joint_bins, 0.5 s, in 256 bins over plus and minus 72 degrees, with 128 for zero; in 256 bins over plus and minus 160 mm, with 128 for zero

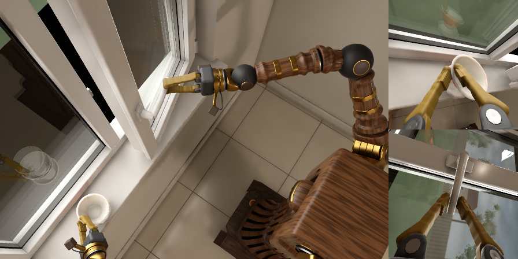R joints 143 16 49 84 -20 10 73, 629 34 438, 74 67 0, 0 0 100, 16. L joints 98 63 77 63 134 32 -5, 681 475 118, 81 -33 -48, 0 -83 56, 5. Torso joints 438. Camera 318 347 1296, 20 -27 -94, -82 -57 -1

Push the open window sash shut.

127 103 108 103 147 129 134 0 128 127 128 127 128 128 128 14 128
